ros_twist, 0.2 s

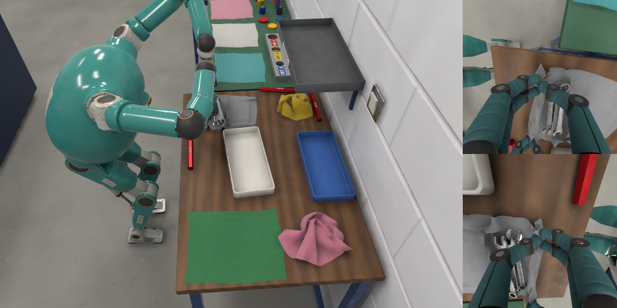R 407 -88 37, -7 -1 -100, -99 -14 7, 0, tips 0 -6 143, 12 7 145, -12 7 145. L 412 92 47, -7 0 -100, 100 7 -7, 0, tips 0 6 144, 12 -7 145, -12 -6 145. Base. Camera 460 -1210 1045, 3 68 -74, 100 -6 -1

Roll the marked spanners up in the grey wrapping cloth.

right_twist: {linear: {x: 0.025, y: 0.004, z: 0.025}, angular: {x: -0.05, y: 0.06, z: -0.04}}
right_gripper: {position: 0.001}
right_thumb: {thumb_x: 0.000, thumb_y: 0.000, thumb_z: 0.000}
right_index: {index_x: 0.000, index_y: 0.000, index_z: 0.000}
right_middle: {middle_x: 0.000, middle_y: 0.000, middle_z: 0.000}
left_twist: {linear: {x: 0.017, y: -0.001, z: 0.015}, angular: {x: 0.01, y: 0.06, z: 0.00}}
left_gripper: {position: 0.000}
left_thumb: {thumb_x: 0.000, thumb_y: 0.000, thumb_z: 0.000}
left_index: {index_x: 0.000, index_y: 0.000, index_z: 0.000}
left_middle: {middle_x: 0.000, middle_y: 0.000, middle_z: 0.000}
cmd_vel: {linear: {x: 0.000, y: 0.000}, angular: {z: 0.00}}
